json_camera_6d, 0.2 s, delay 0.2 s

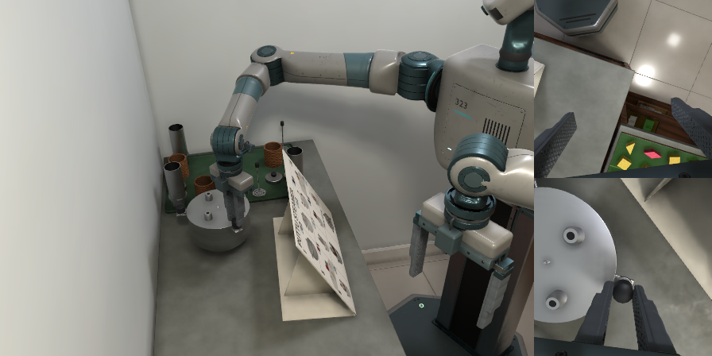R -89 116 1410, 5 82 58, 71 38 -60, 27. L 305 192 828, 6 81 58, 57 45 -69, 128. Base. Camera 1050, -5 -81 -58
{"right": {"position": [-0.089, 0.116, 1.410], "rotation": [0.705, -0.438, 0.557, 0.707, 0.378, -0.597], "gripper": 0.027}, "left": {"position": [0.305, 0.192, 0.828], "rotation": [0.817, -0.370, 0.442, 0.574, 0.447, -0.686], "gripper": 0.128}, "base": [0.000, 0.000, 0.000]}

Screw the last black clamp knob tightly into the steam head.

{"right": {"position": [-0.088, 0.119, 1.412], "rotation": [0.705, -0.439, 0.557, 0.707, 0.377, -0.598], "gripper": 0.000}, "left": {"position": [0.305, 0.193, 0.828], "rotation": [0.817, -0.370, 0.442, 0.574, 0.447, -0.686], "gripper": 0.128}, "base": [0.000, 0.000, 0.000]}
